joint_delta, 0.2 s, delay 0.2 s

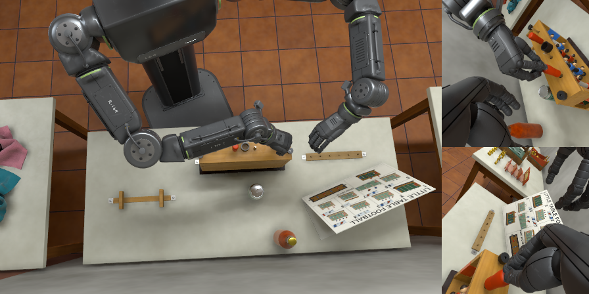R joints 68 -2 -91 83 46 -56 38, 448 208 920, 0 0 -100, 57 82 0, 0, tips 12 36 104, 18 43 106, 3 45 104, -11 42 102, -23 44 92. L joints 61 73 -67 97 114 -58 -85, 504 317 995, 34 0 -94, 1 100 0, 50, tips 13 -8 105, 18 -70 105, 3 -71 105, -11 -71 102, -23 -73 92. Torso joints 778. Base. Camera 597 -49 1946, -20 8 -98, 39 92 0

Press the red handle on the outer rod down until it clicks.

R489495494481495513494500t503518492i499489495m501496498r500501500l500501500 L500497500493501498497501t501500500i500500500m500500500r500500500l500500500 B500500500
